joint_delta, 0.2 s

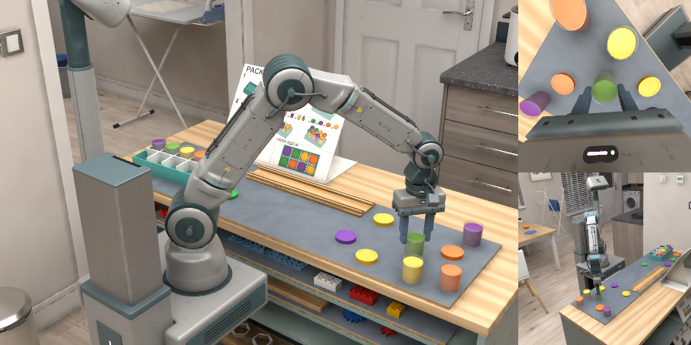R joints 53 29 8 98 -5 54 -92, 412 -381 74, -1 0 -100, -76 65 1, 47. Torso joints 490. Base. Camera -840 -948 910, 69 57 -44, 63 -78 -2

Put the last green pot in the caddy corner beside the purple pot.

R470440508575504487539487 B500500500
